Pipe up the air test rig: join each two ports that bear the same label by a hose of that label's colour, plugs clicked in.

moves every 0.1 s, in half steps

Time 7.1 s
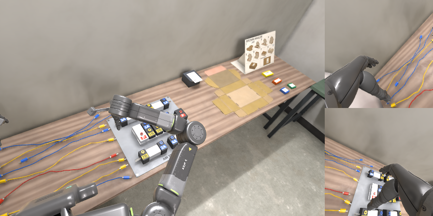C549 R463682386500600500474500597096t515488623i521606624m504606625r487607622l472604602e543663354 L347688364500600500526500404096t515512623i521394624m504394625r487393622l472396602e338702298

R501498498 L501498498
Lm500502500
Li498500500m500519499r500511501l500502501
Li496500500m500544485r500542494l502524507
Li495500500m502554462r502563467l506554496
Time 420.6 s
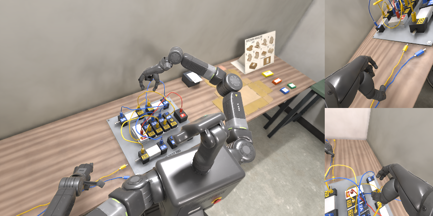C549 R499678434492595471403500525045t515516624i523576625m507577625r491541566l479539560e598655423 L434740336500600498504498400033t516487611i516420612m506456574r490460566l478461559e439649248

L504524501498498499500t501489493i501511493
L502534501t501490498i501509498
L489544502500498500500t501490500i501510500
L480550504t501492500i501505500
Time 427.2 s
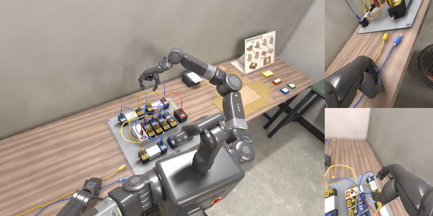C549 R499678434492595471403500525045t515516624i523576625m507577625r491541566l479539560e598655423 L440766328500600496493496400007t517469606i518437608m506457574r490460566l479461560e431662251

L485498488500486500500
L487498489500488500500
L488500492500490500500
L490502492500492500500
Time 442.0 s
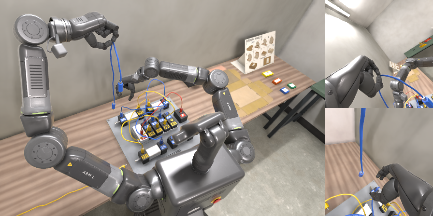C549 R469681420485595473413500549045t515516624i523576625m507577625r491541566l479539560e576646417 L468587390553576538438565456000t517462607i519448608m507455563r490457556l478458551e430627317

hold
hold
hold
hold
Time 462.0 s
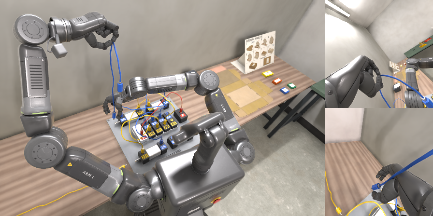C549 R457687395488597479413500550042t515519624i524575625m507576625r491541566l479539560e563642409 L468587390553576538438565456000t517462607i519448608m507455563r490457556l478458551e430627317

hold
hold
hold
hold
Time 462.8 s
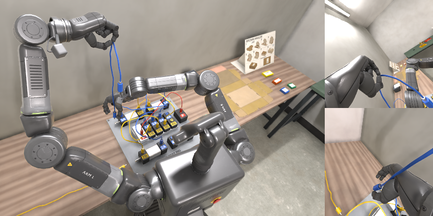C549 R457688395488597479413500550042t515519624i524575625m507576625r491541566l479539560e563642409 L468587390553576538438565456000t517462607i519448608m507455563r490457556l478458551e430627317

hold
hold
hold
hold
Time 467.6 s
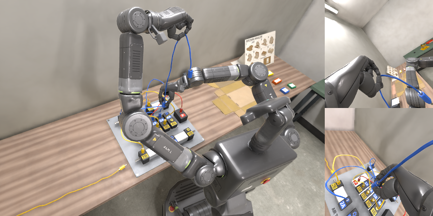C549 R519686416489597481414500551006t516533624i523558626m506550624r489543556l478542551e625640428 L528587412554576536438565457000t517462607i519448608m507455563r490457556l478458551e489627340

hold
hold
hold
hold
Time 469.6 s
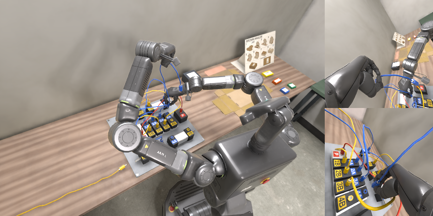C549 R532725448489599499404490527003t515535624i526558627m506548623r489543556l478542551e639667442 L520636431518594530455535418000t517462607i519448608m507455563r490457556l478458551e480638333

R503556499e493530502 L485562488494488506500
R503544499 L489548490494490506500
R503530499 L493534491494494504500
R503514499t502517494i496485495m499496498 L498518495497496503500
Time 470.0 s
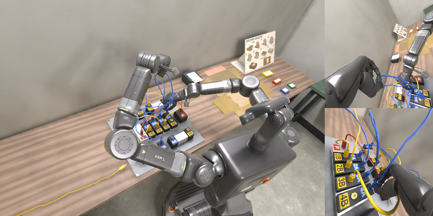C549 R532735448489599499404489527003t515535624i526558627m506548623r489543556l478542551e638672442 L516647429513595527460530413000t517462607i519448608m507455563r490457556l478458551e478642329

hold
hold
hold
R504500499498500499500
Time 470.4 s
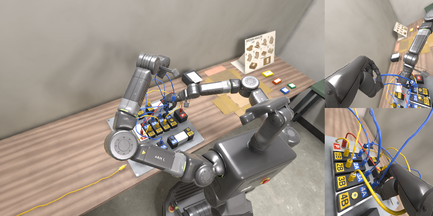C549 R532736448489599499404489527002t514535624i526558627m505546623r489543556l478542551e637673442 L516648429512596527461529413000t517462607i519448608m507455563r490457556l478458551e478642329

R504502501496500499500
R506502502496500501500
R504502501496500501500
R504504499
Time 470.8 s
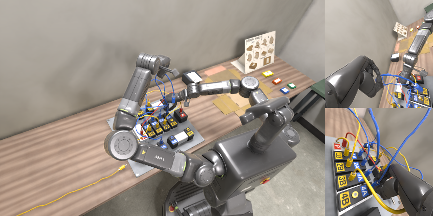C549 R532737449489599496404491527002t514535624i526558627m505546623r489543556l478542551e638674442 L516648429512596526461529413000t517462607i519448608m507455563r490457556l478458551e478642329

R504506499498500499500
R504510499
R504510499
R504508499
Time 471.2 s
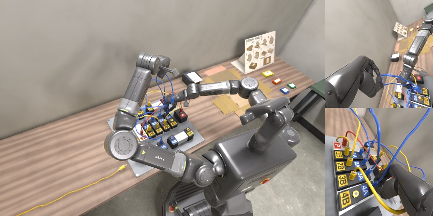C549 R532739449489599495404491527002t514535624i526559627m505546623r489543556l478542551e638675442 L516648428512596527461529413000t517462607i519448608m507455563r490457556l478458551e478642329

Rt503518494i495483494m500497498
Rt503520493m500496498
Rt503522492i495481493m500495498
hold
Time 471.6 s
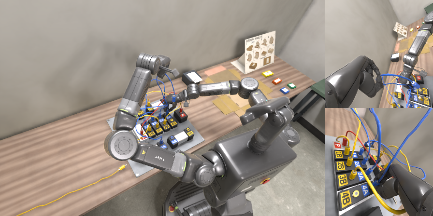C549 R533739449489599495404491527000t514537624i527559628m505545622r489543556l478542551e638676442 L516648428512596527461529413000t517462607i519448608m507455563r490457556l478458551e478642329

Ri494480493
R504508499t504522492m500495497
R505514498
R507520498
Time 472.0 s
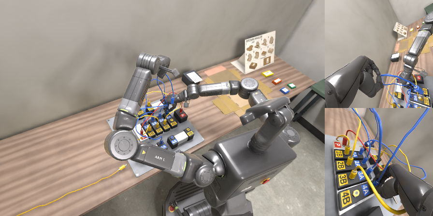C549 R533740449489599495404491527000t515537624i528558628m507544622r489543556l478542551e638676442 L516648428512596527461529413000t517462607i519448608m507455563r490457556l478458551e478642329

R507520498t503522491i492480492
R507526498
R507530498
R507530498
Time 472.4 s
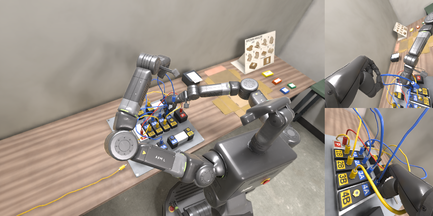C549 R533741449488599495404489527000t515537624i525560628m506543622r489543556l478542551e638677442 L516648428512596527461529413000t517462607i519448608m507455563r490457556l478458551e478642329

R507530498
L501500503
hold
hold
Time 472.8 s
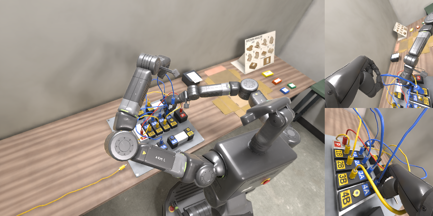C549 R533741449487599495404489527000t515537624i525560628m506543621r489543556l478542551e638678442 L516648428512596527461529413000t517462607i519448608m507455563r490457556l478458551e478642329

hold
L501498503
L500498506
hold
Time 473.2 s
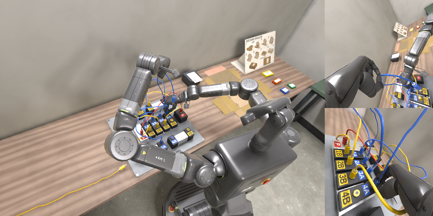C549 R533741449487599495404489527000t515537624i525560628m506543621r489543556l478542551e638678442 L516648428512596527461529413000t517462607i519448608m507455563r490457556l478458551e478642329

L501500504
hold
hold
R508530503494500494500
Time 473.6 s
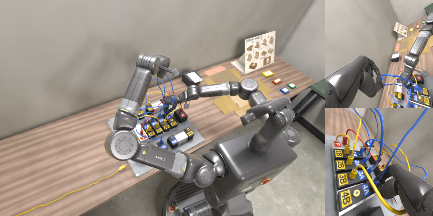C549 R533741449487599495404489527000t515537624i525560628m506543621r489543556l478542551e638678442 L516648429512596527461529413000t517462607i519448608m507455563r490457556l478458551e478642329

R507530505490500492500
R501526503496498492500e484506497
R501522496503498491500
R503522492509500493500
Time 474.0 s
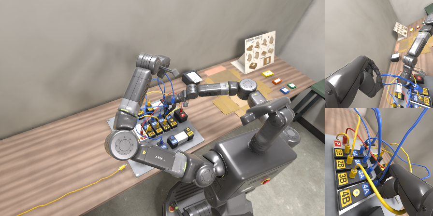C549 R532742449491599492404493527000t515536624i525559628m506543621r489543556l478542551e636677442 L516648429512596527460529413000t517462607i519448608m507455563r490457556l478458551e478642329

R504522489510500497500
R508522490510500501500
R510522489506500506500
R513522492500498506500
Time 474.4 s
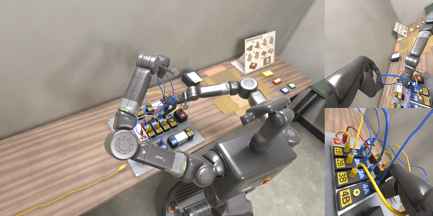C549 R533742449488599499404489527000t515537624i525560628m506543622r489543556l478542551e637676442 L516648429512596527461529413000t517462607i519448608m507455563r490457556l478458551e478642329

R514522496494498504500
R513522500491500501500
R510522501489500496500
R505522504491500490500e484506497
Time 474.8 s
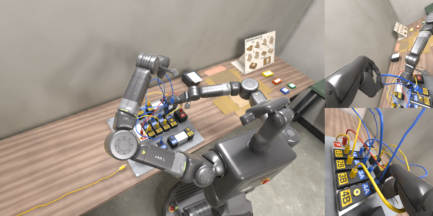C549 R533742449485599493405487527000t515537624i525560628m506544622r489543556l478542551e640678443 L516648429512596527461529413000t517462607i519448608m507455563r490457556l478458551e478642329

R501522503496500488500
R503522497503500492500
R506520494508500496500
R506522494
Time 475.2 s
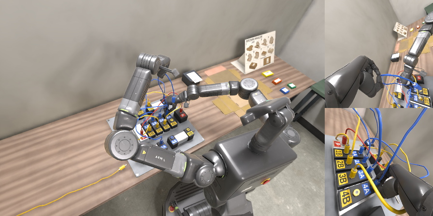C549 R533742449488599493404490528000t515537624i525560628m506543622r489543556l478542551e637676442 L516648429512596527460529413000t517462607i519448608m507455563r490457556l478458551e478642329

hold
R506522494501498496500
hold
R506520496
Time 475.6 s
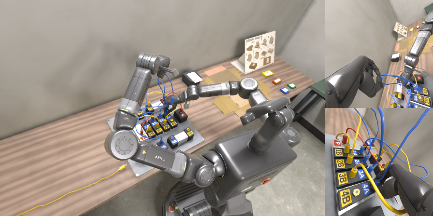C549 R533742449488599494404490527000t515537624i525560628m506543622r489543556l478542551e637676442 L516648429512596527461529413000t517462607i519448608m507455563r490457556l478458551e478642329

R504514495
R504508495
R502502494
R501496496
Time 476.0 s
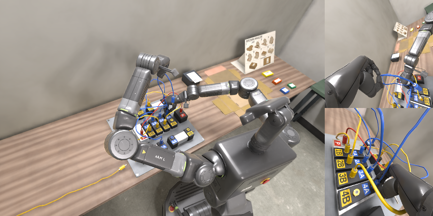C549 R533742449489599494404491527000t515537624i525560628m506543622r489543556l478542551e637676442 L516649429512596526461529413000t517462607i519448608m507455563r490457556l478458551e478642329

R501496496
R501496496
Rt501516494i497482494m499500499
Rt502517494
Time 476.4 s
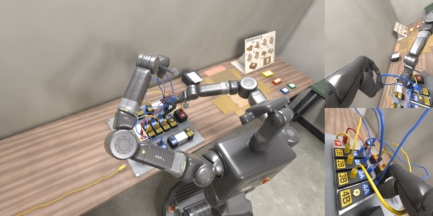C549 R533742449489599494404491527000t515537624i525560628m506543622r489543556l478542551e637675442 L516648429512596526461529413000t517462607i519448608m507455563r490457556l478458551e478642329

Rt502516495i496483495m499500500
Rt503517494i494483494m500498499
Rt504519493i494482494m500497499
Rt504520492i495482493
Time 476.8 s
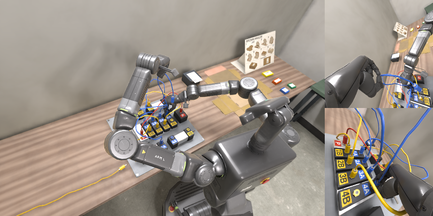C549 R532742449490599495404491527000t514537624i526559628m506544622r489543556l478542551e637675442 L516648429512596527461529413000t517462607i519448608m507455563r490457556l478458551e478642329

Rt505522491i495481493m499496498
Rt505523491i494480493
Rt505524491m500495498
hold
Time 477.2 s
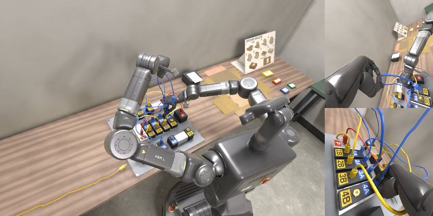C549 R533742449490599495404491527000t514537624i527559628m505543622r489543556l478542551e637675442 L516648429512596526461529413000t517462607i519448608m507455563r490457556l478458551e478642329

Rt506523491i493479492
Rt502512496i496489497m499498498
Rt499500499i499500500m499500499
R503500497t499500500i499501500m499501500
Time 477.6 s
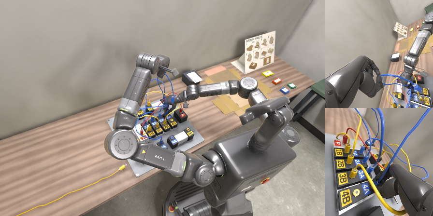C549 R533741449490599495404491527000t514536624i528559628m505543622r489543556l478542551e637675442 L516648429512596526461529413000t517462607i519448608m507455563r490457556l478458551e478642329

R503500499t500499500i500503500m500502500
Rt500499500i500503500m500503501
Rt500498500i499503500m500504501
R504488506t501492500i498508499m500514502r500500503l500499503
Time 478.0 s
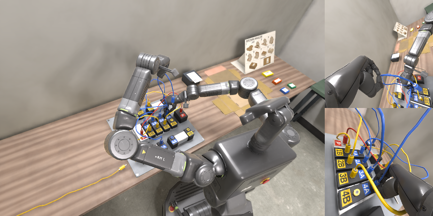C549 R533742449490599494404491527005t514534624i527563628m505546622r489543556l478542551e637675442 L516648429512596527461529413000t517462607i519448608m507455563r490457556l478458551e478642329

R507470515t501486500i498509498m500523503r500499504
R513448524t501490500i498507498m500521502r501497505l501498506e515474501
R517432523t500496500i498502499m501511501r500498505e515464501
R526416516t500501500r500500504l500500503
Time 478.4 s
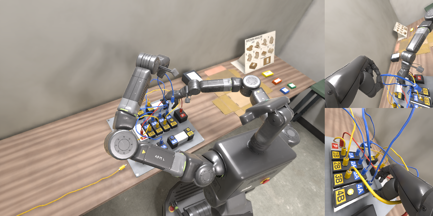C549 R534732453489599495404491527032t515523624i524571626m505569625r490540562l478539557e640670442 L516648429512596527461529413000t517462607i519448608m507455563r490457556l478458551e478642329

R536404500r500501503l500500502
R542396489496506499500t500501500r500500502l501500502
R547388487492514497500r500500502l501500502e541432491 Le500500500
R549388494488522498500l501500502e538432488
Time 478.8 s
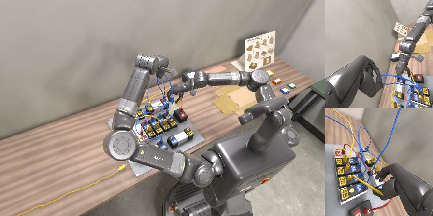C549 R540716449492599493405494531023t518531624i524570626m506569625r490541565l479539559e646660442 L514649429512596527461529413000t517462607i519448608m507455563r490457556l478458551e478642329

R549390500484530499500t496492500r500500501e531436485
R515496499499500502500i500497499m500498500l500499501 B500500500
R518488498499500504500t495489500l499499501
Rt496488501i500498500
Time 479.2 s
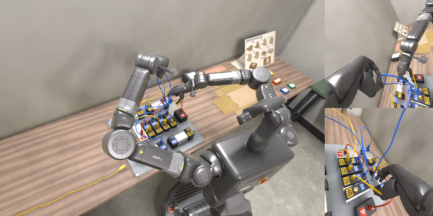C549 R541716446495600493406497533022t515531624i524568625m506568625r490541566l480539560e646657441 L516648429512596527461529413000t517462607i519448608m507455563r490457556l478458551e478641329

Rl499500500
Rt497488500
Rt498489500
Rt498489500
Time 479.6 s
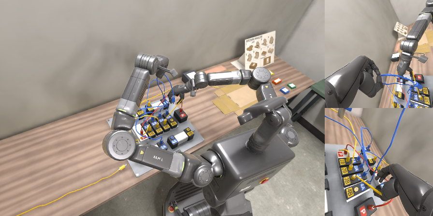C549 R540716446495600493406498533024t514528624i524567626m506567625r490541566l479539560e646657441 L515649429512596527461529413000t517462607i519448608m507455563r490457556l478458551e478641328

hold
R511476510t499490501l499500500 L507496498
hold
hold
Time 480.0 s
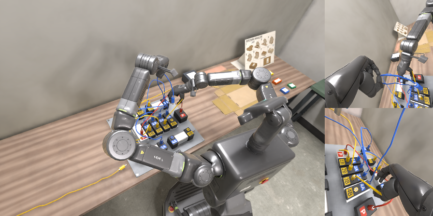C549 R540716446495600493406497533027t514526625i524567626m506567625r490541566l479539560e646657441 L515649429512596527461529413000t517462607i519448608m507455563r490457556l478458551e478641328

R512476508t500492500
hold
Rt501493500l499500500
hold
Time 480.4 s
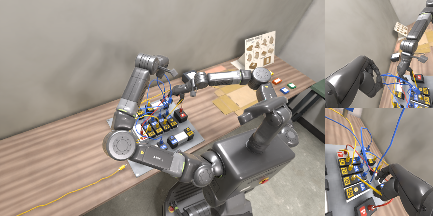C549 R540716446495600493406497533026t514526625i524567626m506567625r490541566l479539560e646657441 L515649429512596527461529413000t517462607i519448608m507455563r490457556l478458551e478641328

hold
Rl499500500
hold
hold
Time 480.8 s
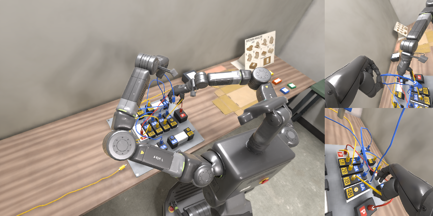C549 R540716446495600493406497533026t515526625i524567626m506567625r490541566l479539560e646657441 L515649429512596527461529413000t517462607i519448608m507455563r490457556l478458551e478641328

Rt500493500
hold
Rt500493499
hold
